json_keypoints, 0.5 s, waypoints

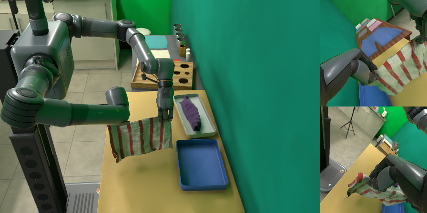R 335 -182 262, 0 0 -100, 3 100 0, 0, tips 17 33 123, 24 48 124, 6 46 124, -13 48 121. L 520 -178 263, 0 -1 -100, 0 100 -1, 0, tips 16 -33 123, 24 -48 124, 6 -47 124, -13 -48 121. Base. Camera 425 -1170 1077, 7 80 -60, 100 -8 1
{"right": {"points": [334.8, -181.2, 381.8, 334.2, -191.7, 261.9, 334.8, -171.7, 261.8], "thumb": [16.9, 33.2, 122.8], "index": [23.6, 48.0, 123.8], "middle": [5.6, 46.5, 124.0], "ring": [-12.6, 47.9, 120.8]}, "left": {"points": [520.2, -176.9, 382.8, 519.9, -168.5, 262.6, 520.0, -188.5, 262.9], "thumb": [16.4, -33.0, 122.8], "index": [23.5, -47.8, 124.0], "middle": [5.6, -46.6, 124.0], "ring": [-12.6, -47.6, 121.0]}, "base": [0.0, 0.0, 0.000]}

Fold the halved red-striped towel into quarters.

{"right": {"points": [334.7, -174.8, 354.0, 334.2, -185.4, 234.1, 334.8, -165.4, 234.0], "thumb": [17.8, 43.5, 119.8], "index": [23.5, 42.7, 121.7], "middle": [5.6, 43.6, 122.5], "ring": [-13.0, 47.8, 120.8]}, "left": {"points": [520.1, -168.9, 354.6, 519.8, -161.6, 234.4, 519.9, -181.6, 234.8], "thumb": [17.6, -43.3, 120.0], "index": [22.6, -41.5, 121.4], "middle": [5.6, -44.0, 122.7], "ring": [-13.1, -48.2, 121.0]}}
